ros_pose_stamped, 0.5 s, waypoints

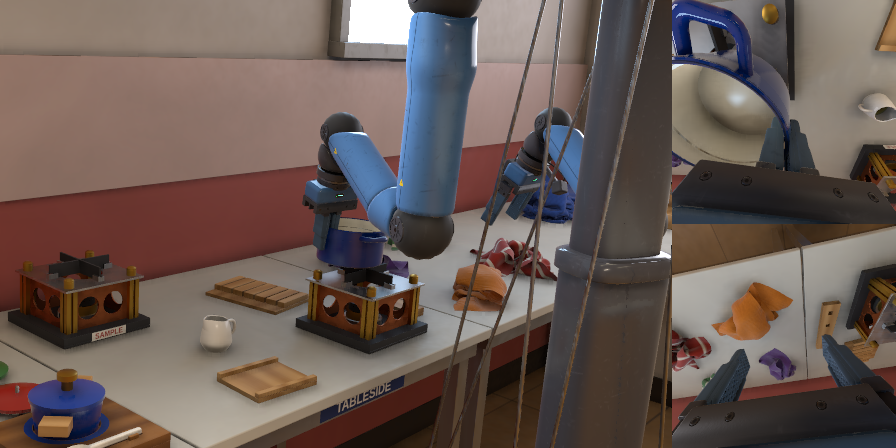R 418 -213 228, 39 16 -91, -38 93 1, 94. L 426 206 189, 20 -1 -98, -15 99 -4, 9. Base. Camera -1047 978 613, 86 -46 -23, -46 -89 7
right_pose: {position: {x: 0.4180, y: -0.2127, z: 0.2280}, orientation: {x: -0.187, y: 0.959, z: 0.044, w: 0.209}}
right_gripper: {position: 0.0940}
left_pose: {position: {x: 0.4264, y: 0.2064, z: 0.1893}, orientation: {x: -0.075, y: 0.992, z: -0.010, w: 0.102}}
left_gripper: {position: 0.0090}
base: {forward: 0.0000, left: 0.0000, turn_left: 0.000}

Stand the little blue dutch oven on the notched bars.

right_pose: {position: {x: 0.4174, y: -0.2128, z: 0.2281}, orientation: {x: -0.187, y: 0.959, z: 0.044, w: 0.210}}
left_pose: {position: {x: 0.4096, y: 0.1748, z: 0.1861}, orientation: {x: -0.066, y: 0.992, z: -0.020, w: 0.104}}
left_gripper: {position: 0.0001}
